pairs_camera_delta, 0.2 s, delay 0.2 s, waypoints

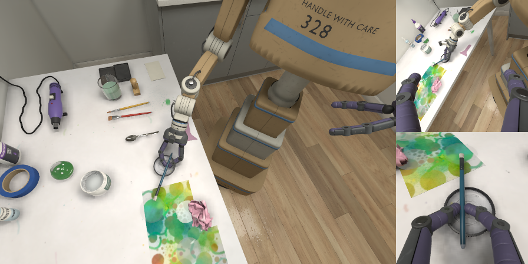R -117 124 710, -29 93 22, -95 -31 7, 3, tips 0 -10 146, 0 10 146. L 334 -37 437, -79 -2 61, 54 -49 69, 126, tips 0 75 146, 0 -74 147. Camera 718, 9 -45 -89

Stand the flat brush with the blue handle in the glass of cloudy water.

R: position x=-6 y=-27 z=-32 rotation rx=+0.0 ry=-0.4 rz=+0.0 grip=-3 thumb thumb_x=+0 thumb_y=+9 thumb_z=-4 index index_x=+0 index_y=-14 index_z=-6 | L: position x=-1 y=+0 z=+0 rotation rx=+0.0 ry=+0.0 rz=+0.0
